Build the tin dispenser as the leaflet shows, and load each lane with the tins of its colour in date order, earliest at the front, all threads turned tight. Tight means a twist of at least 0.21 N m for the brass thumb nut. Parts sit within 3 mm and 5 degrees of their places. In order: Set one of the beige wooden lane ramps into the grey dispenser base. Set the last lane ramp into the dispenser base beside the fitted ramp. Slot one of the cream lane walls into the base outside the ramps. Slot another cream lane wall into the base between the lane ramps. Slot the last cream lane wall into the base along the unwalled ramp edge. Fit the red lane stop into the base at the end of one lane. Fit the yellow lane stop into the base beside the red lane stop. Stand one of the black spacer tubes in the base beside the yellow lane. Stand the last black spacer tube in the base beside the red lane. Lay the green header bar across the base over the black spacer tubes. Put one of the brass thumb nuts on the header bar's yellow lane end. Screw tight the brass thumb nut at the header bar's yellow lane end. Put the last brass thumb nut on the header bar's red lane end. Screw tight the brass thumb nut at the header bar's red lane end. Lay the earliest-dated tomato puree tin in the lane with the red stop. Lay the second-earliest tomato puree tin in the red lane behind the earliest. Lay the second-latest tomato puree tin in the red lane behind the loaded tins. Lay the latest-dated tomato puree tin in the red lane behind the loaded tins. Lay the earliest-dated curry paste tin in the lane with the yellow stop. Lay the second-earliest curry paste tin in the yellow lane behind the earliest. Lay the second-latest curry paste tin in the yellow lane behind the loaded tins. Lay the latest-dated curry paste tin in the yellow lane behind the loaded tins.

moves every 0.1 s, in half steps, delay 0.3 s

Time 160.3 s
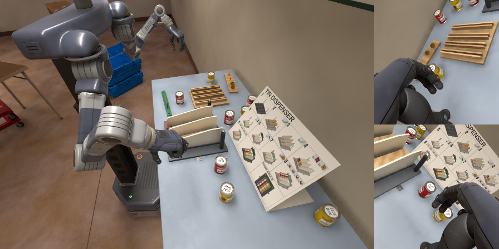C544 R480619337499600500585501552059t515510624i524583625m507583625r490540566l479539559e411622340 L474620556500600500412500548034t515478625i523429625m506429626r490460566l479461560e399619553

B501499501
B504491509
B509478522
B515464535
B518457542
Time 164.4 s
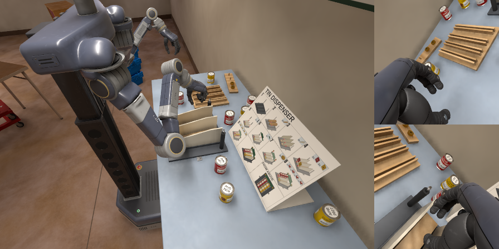C544 R500637437500600500589500545034t515523625i523571626m507571626r490540566l479539559e478630360 L467620545500600500405500533034t515478625i523429625m506429626r490460566l479461560e392619529

R430522579502508500500e495500588
R428524577502508500500
R426524577500508500500
R426522577500508500500
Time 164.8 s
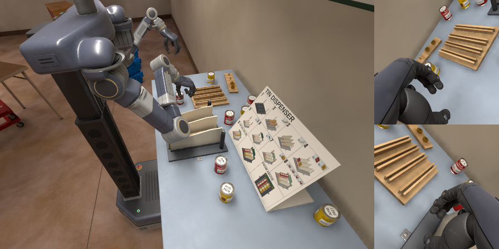C544 R485643456500600500592500539034t515523625i523571626m507571626r490540566l479539559e480630380 L467620545500600500405500533034t515478625i523429625m506429626r490460566l479461560e392619529

R426522577502506500500
R426524575502506500500
R427528573502508500500
R432538567502508500500e462480571
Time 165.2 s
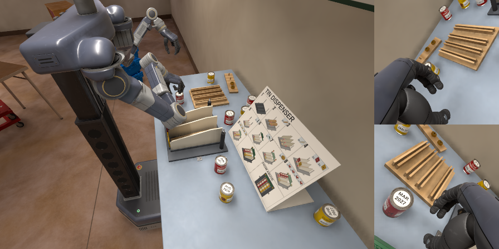C544 R469648474500600499594500533034t515523625i523571626m507571626r490540566l479539559e476628400 L467620545500600500405500533034t515478625i523429625m506429626r490460566l479461560e392619529

R442548557502508500500e462484556
R466550533502506500500
R488546508
R499526496
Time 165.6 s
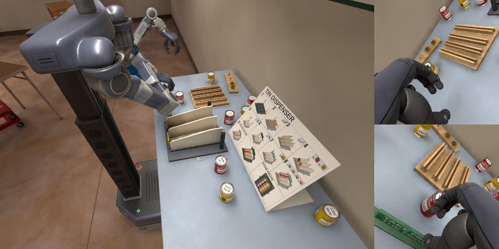C544 R454657489500600500596500526034t515523625i523571626m507571626r490540566l479539559e467624416 L466620545500600500405500533034t515478625i523429625m506429626r490460566l479461560e392619529

hold
hold
R498500500
hold
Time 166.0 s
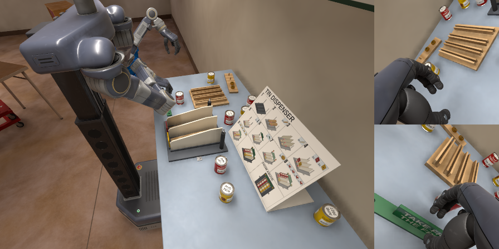C544 R453663490500600500597500525034t515522625i523571626m507571626r490540566l479539559e465625415 L467620545500600500405500533034t515478625i523429625m506429626r490460566l479461560e392619529

R498500498t500506500i500495500m500495500
R501510496i500494500m500494500
R501522494500502498500t500506500i500494500
R501530496t500505500i500494500m500494500
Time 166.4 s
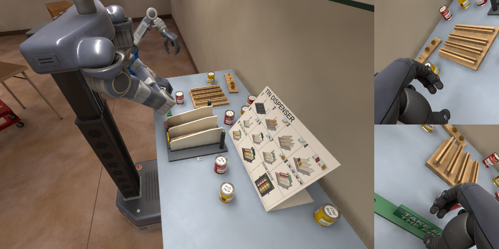C544 R453664490500600500597500526032t515523625i523570626m507570626r490540566l479539559e465625415 L467620545500600500405501533034t515478625i523429625m506429626r490460566l479461560e392619529

R498532498t500505500i500494500m500494500
R499530496t500505500i500494500m500494500
R498524498500500500500t500505500i500494500m500494500
R500512498t500505500i500494500m500494500
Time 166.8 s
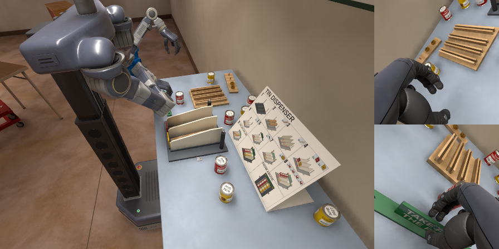C544 R453670490501600500597499525017t515531625i523562626m507563626r490540566l479539559e464627414 L467620545500600500405501533034t515478625i523429625m506429626r490460566l479461560e392619529

Rt500505500i500493500m500494500
Rt500505500i500493500m500494500
Rt500502499i500497499m500498499
Rt501507497i499496498m499497498r500500499
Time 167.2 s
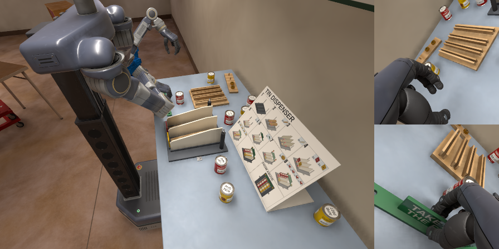C544 R454673490501600500597499525005t515536625i524555626m507556626r490540566l479539559e463628413 L467620545500600500405501533034t515478625i523429625m506429626r490460566l479461560e392619529

Rt502514495i498495497m499495497r500500497l500500497
Rt502517494i498493497m499494496l501500497
Rt502515495r500500497
Rm500493497r500500497l501501498
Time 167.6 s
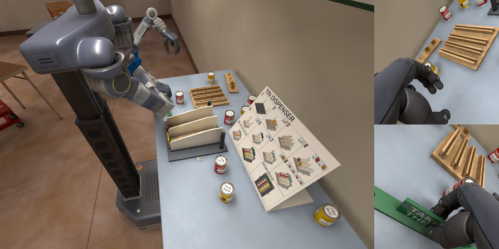C544 R454673490501600500597500525002t515537624i524554626m506554626r490540565l479539559e463628413 L467620545500600500405501533034t515478625i523429625m506429626r490460566l479461560e392619529

Rl501501498
Rr500500497l500500498
Rr500500497l500500498
R499498496
R499496494r500501497l500501498
hold
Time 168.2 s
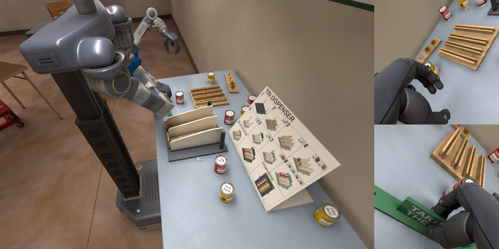C544 R454673490501600500597500525001t515537624i524554626m507554626r490540560l479540555e463628413 L467620545500600500405501533034t515478625i523429625m506429626r490460566l479461560e392619529

R498498498
Rr500501499l500501499
hold
R498486498
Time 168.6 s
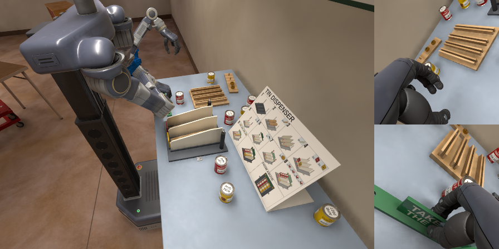C544 R454673489501600500597499525001t515537624i524554626m507554626r490541557l478541552e463628413 L467620545500600500405501533034t515478625i523429625m506429626r490460566l479461560e392619529

R498464498r499501499
R501438496e514482515
R503416494e519476519
R513408484500502500500e522478514
R527410470
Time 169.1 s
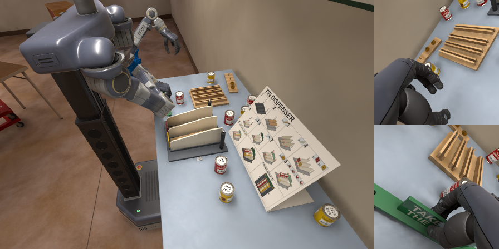C544 R454668489500600500597500525001t515538624i524554626m507554626r490542556l478542552e465626414 L467620545500600500405501533034t515478625i523429625m506429626r490460566l479461560e392619529

R542424458e556468491
R549446450500502500500e598434484
R556466443e603428469
R566478432498502500500e577458444
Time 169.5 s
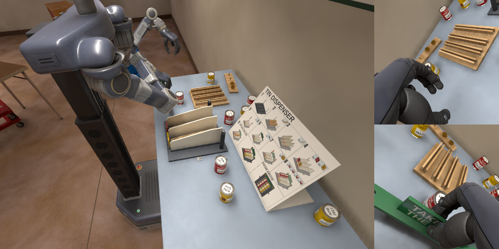C544 R458648485500600500597500524001t515537624i524554626m507554626r490542556l478542551e473621414 L467620545500600499405501533034t515478625i523429625m506429626r490460566l479461560e392619529

R569484429498502502500e553490426
R569486427e540502418
R571488427498502500500e533502412
R571488427e528498409
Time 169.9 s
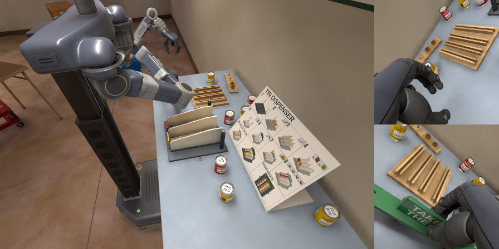C544 R472641472501600500597499523001t515538624i524554626m507554626r490542556l478542551e491612403 L467620545500600500405501533034t515478625i523429625m506429626r490460566l479461560e392619529

R571488427e522496408
R573486427500502500500e514496407
R573486429e506494406
R571486427500502498500e498492406
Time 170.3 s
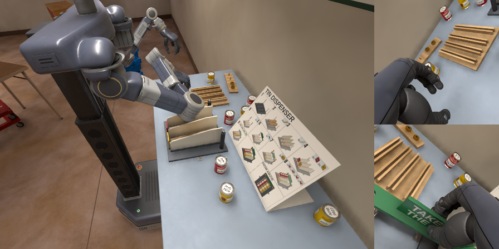C544 R489639456500600500598500522001t515538624i524554626m507554626r490542556l478542551e497612382 L467620545500600500405501533034t515478625i523429625m506429626r490460566l479461560e392619529

R571486427e493490410
R571488427498502500500e486490414
R569488429e481490420
R569488431500502500500e478490425
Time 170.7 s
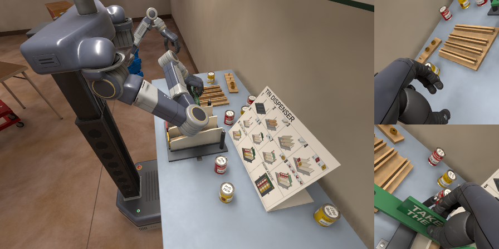C544 R505636440501600500598499520001t515538624i524554626m507554626r490542556l478542551e497610360 L467620545500600500405501533034t515478625i523429625m506429626r490460566l479461560e392619529

R561492437e478492437
R540504456500502498500e481498458
R520514477
R508510491
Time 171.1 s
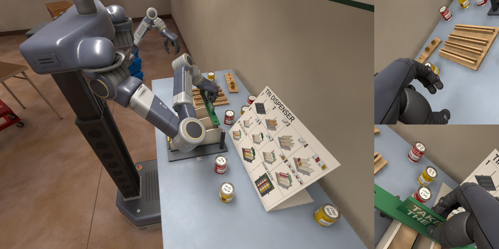C544 R521634425500600500598500519001t515538624i524554626m507554626r490542556l478542551e493608344 L467620545500600500405501533034t515478625i523429625m506429626r490460566l479461560e392619529

hold
hold
hold
Rm499492496r500501500l500500499
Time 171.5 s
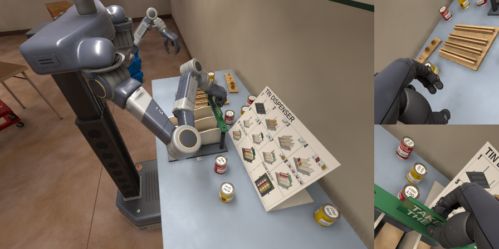C544 R526636421501600500598499519001t515538624i524554626m507554626r490542556l478542551e491609341 L467620545500600500405501533034t515478625i523429625m506429626r490460566l479461560e392619529

R496500497498500498500
R496500499499502496500
R498500502499502494500
hold
R498502500498500498500
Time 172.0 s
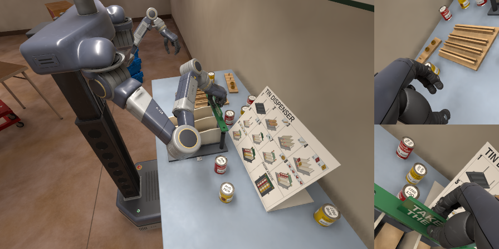C544 R526636421502600499598498518001t515537624i524554626m507554626r490543556l478542551e491609341 L467620545500600500405500533034t515478625i523429625m506429626r490460566l479461560e392619529

R496504497
R496504497
R498506498
R498506498
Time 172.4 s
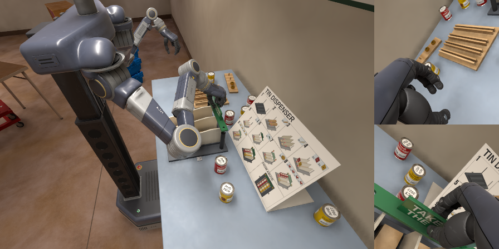C544 R526637421505600498598496518001t515537624i524554626m507554626r490543556l478542551e491609342 L467620545500600500405500533034t515478625i523429625m506429626r490460566l479461560e392619529

R498506498
R500504498
hold
R496500497
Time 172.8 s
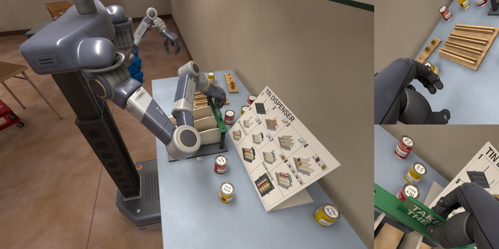C544 R526638421505600498598496518001t515537624i524554626m507554626r490543556l478542551e490610342 L467620545500600500405500533034t515478625i523429625m506429626r490460566l479461560e392619529

R494500497
R496502497
R500506498
R500508498
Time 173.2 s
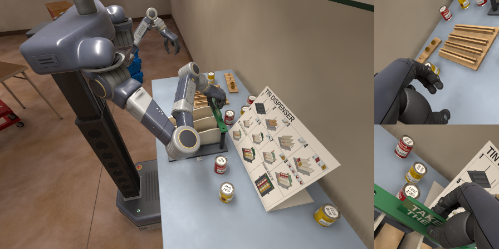C544 R526639421505600498598496518001t515537624i524554626m507554626r490543556l478542551e490610342 L467620545500600500405500533034t515478625i523429625m506429626r490460566l479461560e392619529

R498510498
R498512498
R499516496
R500498498500500500500
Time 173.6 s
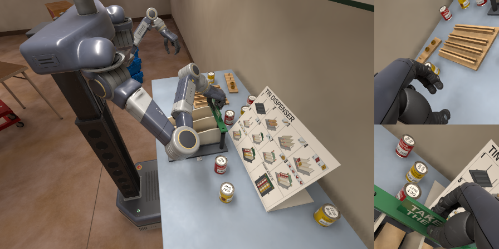C544 R526640421505600498598496518001t515537624i524554626m507553625r490543556l478542551e489611342 L467620545500600500405501533034t515478625i523429625m506429626r490460566l479461560e392619529

R500496498
hold
hold
hold
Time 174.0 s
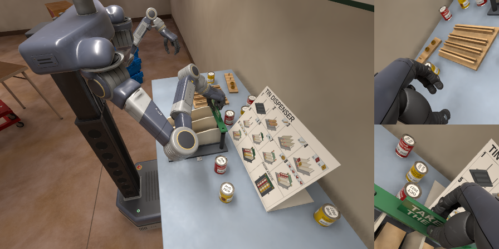C544 R526640422505600498598495518001t515537624i524553626m507553625r490543556l478542551e489611342 L466620545500600500405501533034t515478625i523429625m506429626r490460566l479461560e392619529

R496498497
hold
R498502498
R498508498
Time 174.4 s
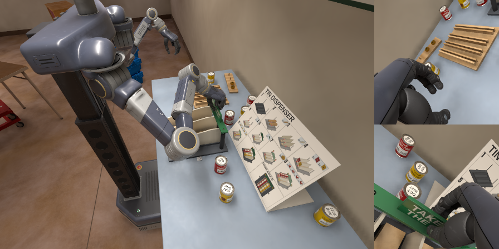C544 R526640421505600498598495518001t515537624i523553626m507554625r490543556l478542551e489611342 L467620545500600500405501533034t515478625i523429625m506429626r490460566l479461560e392619529

R498510498
R496508497502500502500
R496508497
R498510498
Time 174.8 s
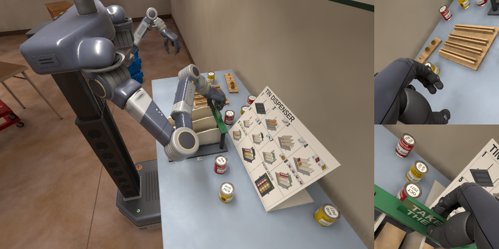C544 R526642421505600498598495518001t515537624i523553626m507554625r490543556l478542551e488612341 L467620545500600500405500533034t515478625i523429625m506429626r490460566l479461560e392619529

hold
R496502497
hold
hold
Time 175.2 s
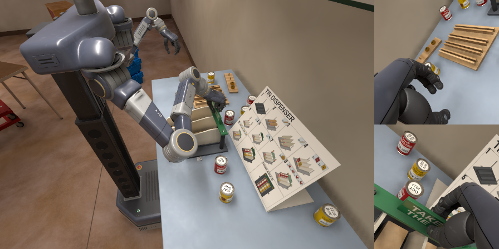C544 R526644421504600499598496518001t515537624i523553626m507554625r490543556l478542551e487613341 L467620545500600500405500533034t515478625i523429625m506429626r490460566l479461560e392619529

R498498498
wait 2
Rt500515495i499494498m499493496
Rt500510496i499496498m499495497 L500498498t500504500i500495500m500496500
R496500497t500503499i500499499m500498499 L515496494500496500500t500511500i500488500m500488500
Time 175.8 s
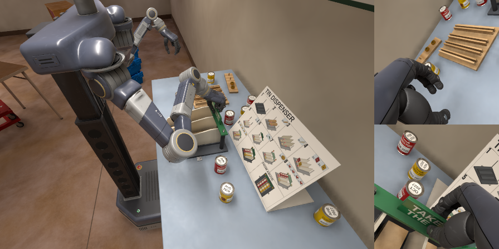C544 R526644421504600499598496518001t515537624i524553626m507554625r490543556l478542551e487613341 L467620545500600500405501533034t515478625i523429625m506429626r490460566l479461560e392619529

Rt500499500i500501500m500501500 L534500492500492500500t500511500
Rt500497500i500502500m500502500 L559514488500486500500
R498496498t500496500i500503500m500503500 L580528485500482500500
R498478498t500495500i500505500m500505500 L590536483500480498500
R499454496500498500500t500494500i500509500m500509500r500498504l500499501 L592538483502478498500e546506504
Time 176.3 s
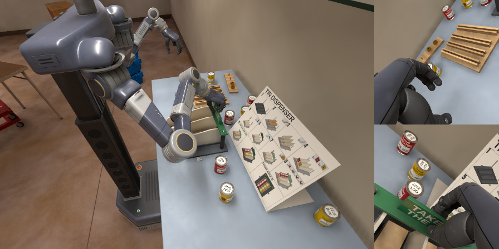C544 R526644421504600499598496518004t515536624i524555626m507555626r490543556l478542551e487613341 L472621544500600499404500528054t515487625i523418626m507418626r490460566l479461560e397619530

R496432489500494500500i500507500m500507500r500499504l501498505 L592536483502478500500e547502508
R492422474500490500500r500498507l501499504 L592536483500478498500e556502505
R487440443500488502500l501499506 L594536484500478498500
R482464414500484502500r500499505 L594536484502478498500
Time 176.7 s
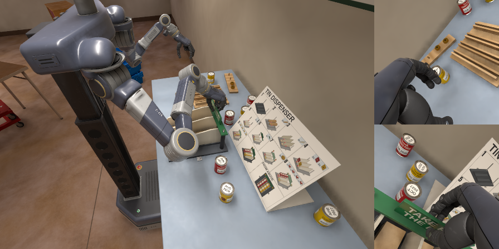C544 R526637421504600499598497519017t515531624i524562626m507562626r490542558l478541551e490609341 L493629541500600500401500513057t515489625i523417625m506417626r490460566l479461560e407621532

R478480401502484502500r500500502l501499504e418500411 L592536483502478498500
R479486399502484502500r500500502l500500502e405502417 L592536481500478498500
R478490401500484502500e396504430 L592536483500478498500
R478490403500486502500l500500501e394504443 L594538486502478498500
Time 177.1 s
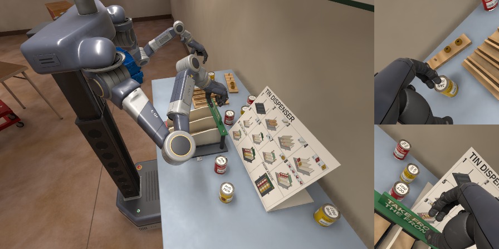C544 R523626407503600499596497529021t515529624i524565626m507565626r490540565l478539558e480607326 L514638538500600500400500496057t515489625i523417625m506417626r490460566l479461560e421621532

R480490403500486500500e392504455 L593538488502478498500
R480490401500484500500 L593538488500478498500
R479490399500484502500 L594536486500478498500
R479492399500484502500 L592536485500478498500
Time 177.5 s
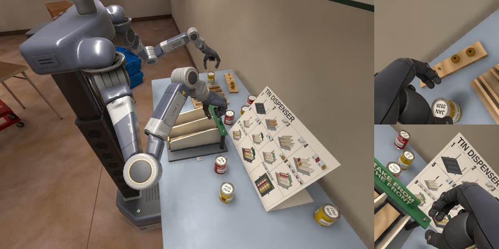C544 R519623385502600500592498540021t515529624i524565626m507565626r490540566l478539559e456608312 L535646535499600500402499480057t515489625i523417625m506417626r490460566l479461560e437618531

R478492401500484502500 L589536487500478498500e583466467
R480490403498486502500 L581536489502480498500
R480490403498486502500e467516513 L554532493502486498500
R478490403500484502500e490532523 L529526497
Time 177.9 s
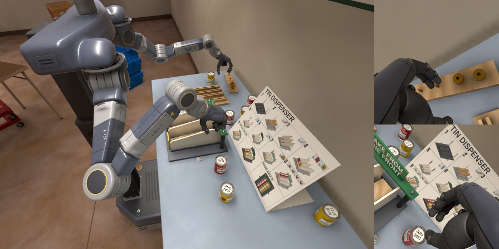C544 R515621363502600500586498551021t515529624i524565626m507565626r490540566l478539560e435609309 L556655532499600499407499464057t515489625i523417625m506417626r490460566l479461560e456612525

R477492409500484502500e494514509 L510514502
R479494419498486502500 L500502502500498498500
R484498438498490502500
R490504464500494502500
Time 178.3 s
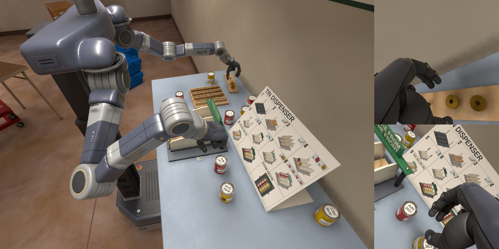C544 R511619341501600501580499561021t515529624i524565626m507565626r490540566l478539560e429613312 L567662530500600500410500457057t515489625i523417625m506417626r490460566l479461560e464609519

R497502483
hold
hold
hold
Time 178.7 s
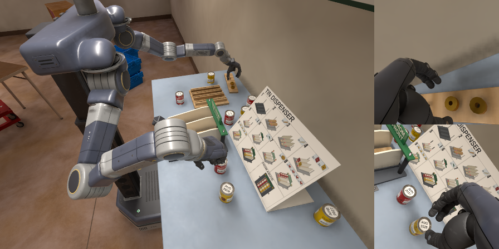C544 R508620329500600500575500566021t515529624i524565626m507565626r490540566l478539560e428611311 L567662530500600500410500456057t515489625i523417625m506417626r490460566l479461560e464609519

hold
hold
R495500503 L498498502
hold
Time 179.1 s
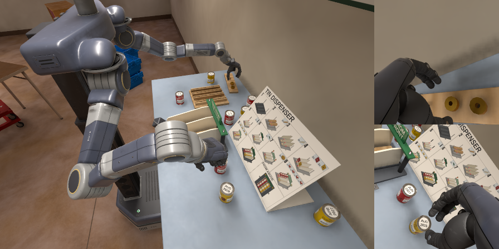C544 R509619329500600500575500566021t515529624i524565626m507565626r490540566l478539560e428611311 L567662530500600500410500456057t515489625i523417625m506417626r490460566l479461560e464609519

R497500504
hold
hold
L498500502t500497500i500501500m500501500
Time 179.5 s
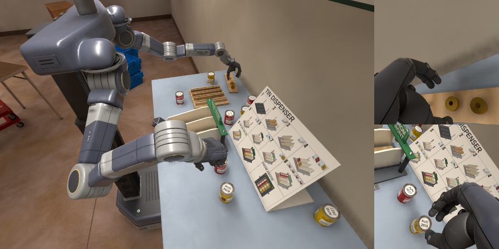C544 R508620329500600500575500566021t515529624i524565626m507565626r490540566l478539560e428611312 L567662530500600500410500456057t515489625i523417625m506417626r490460566l479461560e464609519

L498512500t500493500i500505500m500506500
L498524500498500500500
L496532499t500495500i500505500m500506500
L496534499t500496500i500505500m500506500
L498530500t500496500i500505500m500506500
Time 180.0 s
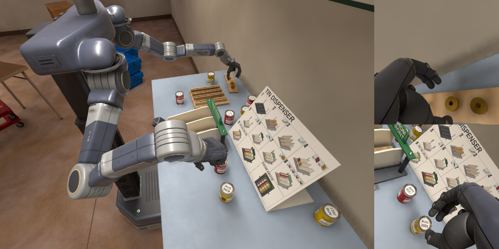C544 R508620329500600500575500566021t515529624i524565626m507565626r490540566l478539560e428611312 L567664530500600500410500456050t515485625i523420625m506420626r490460566l479461560e464610519

L498524500t500496500i500505500m500506500
Lt500496500i500505500m500506500
L498502502t500495500i500505500m500506500
Lt500495500i500505500m500506500
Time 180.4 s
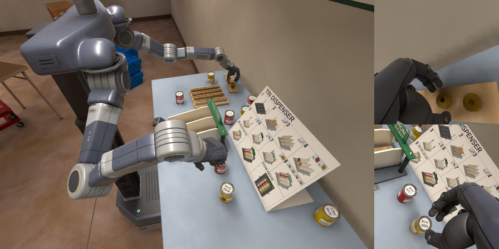C544 R508620329500600500575500566021t515529624i524565626m507565626r490540566l478539560e428611312 L567671530500600500410500456038t515480625i523426625m506427626r490460566l479461560e465611517

Lt500495500i500505500m500506500
Lt500495500i500505500m500506500
Lt499495500i500505500m500507499
Lt499499500i500506500m500501499
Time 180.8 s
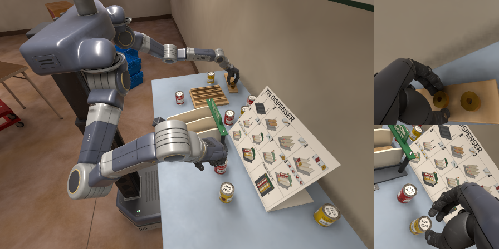C544 R508620329500600500576500566021t515529624i524565626m507565626r490540566l478539560e428611312 L567672530500600500410500456027t515475625i523432626m506434626r490460566l479461560e465611516

Li500506500
Lt500493498i500502499m500505498
Lt501487497i499502499m500507498r500500498l500500498
Lt502489498i500501499m500506499r500500497
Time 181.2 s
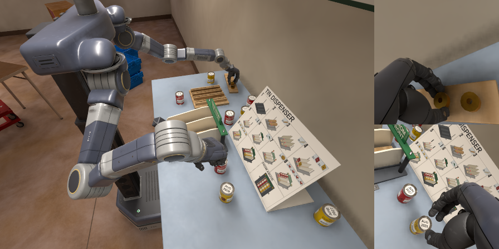C544 R508620329500600500575500566021t515529624i524565626m507565626r490540566l478539560e428611312 L567672530500600500410500456022t515474625i524437626m507437626r490460566l479461560e465611516

Lt501489498i499503499m499506498l501500497
L498496500t501488497i499504498m499507497r500500497
L498484500i499505498r500500497l501499497
L498466500t501488497
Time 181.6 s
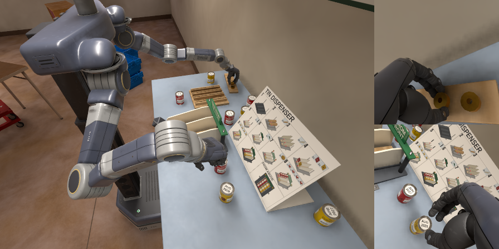C544 R508620329500600500575500566021t515529624i524565626m507565626r490540566l478539560e428611312 L567672530500600500410500456021t515473625i524437626m507437626r490460564l479461558e465611516

L498450502t501487497r500500497l500500498
L496446501l500500498
L496458499r500499497l500500498
L498476502m500507498l500499498
